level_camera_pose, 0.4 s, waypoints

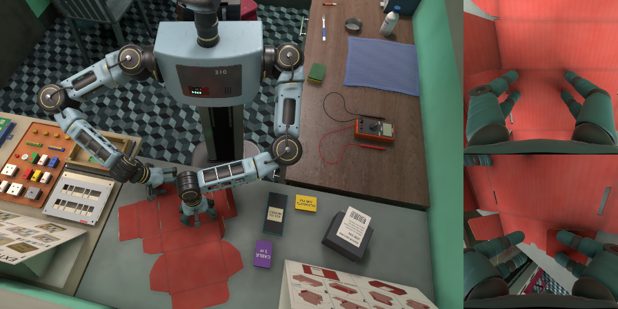R -254 1002 416, 50 86 11, -84 51 -19, 40, tips 19 -28 113, 19 28 113, -19 28 113, -19 -28 113. L -147 1015 298, 3 99 -13, -98 0 -21, 69, tips 19 43 131, 19 -42 131, -19 -43 131, -19 42 131. Base. Camera 1834, -3 88 47, 100 3 0
R437751354550586511416551481040t500500500i500500500m500500500r500500500 L463754325503599487402500479069t500500500i500500500m500500500r500500500 B500500500

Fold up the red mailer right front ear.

R439754355552585511417553481041i500501501m500501501r500499500 L463756325503599487402500478069m500498501r500507501
